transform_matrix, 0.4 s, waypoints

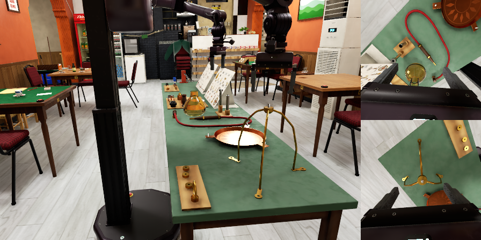R 535 -439 325, 0 0 -100, -88 47 0, 110. L 516 252 331, 0 0 -100, -71 -71 0, 110. Base. Camera 149 -1239 492, 8 95 -31, 99 -10 -3
right matrix: -0.472 -0.881 -0.001 0.535 -0.881 0.472 -0.001 -0.439 0.001 0.000 -1.000 0.325; gripper: 0.110
left matrix: 0.708 -0.706 -0.002 0.516 -0.706 -0.708 -0.001 0.252 0.000 0.002 -1.000 0.331; gripper: 0.110
base: 0.000 0.000 0.000

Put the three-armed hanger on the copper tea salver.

right matrix: -0.472 -0.881 0.000 0.534 -0.881 0.472 0.001 -0.439 -0.001 0.000 -1.000 0.326
left matrix: 0.708 -0.706 0.000 0.516 -0.706 -0.708 0.001 0.252 -0.001 0.000 -1.000 0.332
base: 0.017 0.019 -0.015
